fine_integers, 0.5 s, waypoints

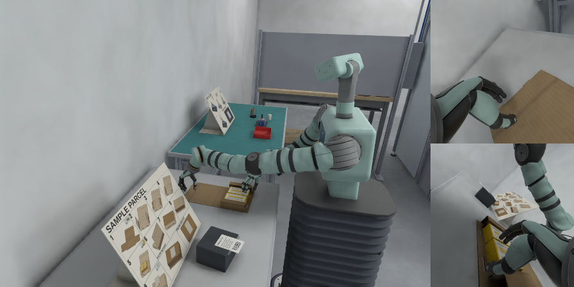R 375 10 37, 24 36 -90, 49 75 43, 50, tips 13 8 104, 18 71 105, 3 71 105. L 655 49 30, -21 -4 -98, -98 5 21, 36, tips 13 -15 104, 18 -64 105, 3 -63 105. Base. Camera 261 1252 787, 20 -90 -38, -97 -23 2
37530,1042,3728,8420,28223,6424,5044,1266,767,10438,1768,7051,10544,315,7091,10508,65453,4870,3012,20355,-21383,-1745,3588,1280,-1509,10404,1783,-6381,10510,325,-6334,10517,0,0,0

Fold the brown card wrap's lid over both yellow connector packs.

37364,763,1862,8231,27906,7259,5030,1217,738,10441,1771,7033,10544,341,7018,10548,65160,4724,1384,20450,-21502,-1590,3615,1294,-1475,10408,1779,-6356,10551,324,-6321,10501,-1,1,4
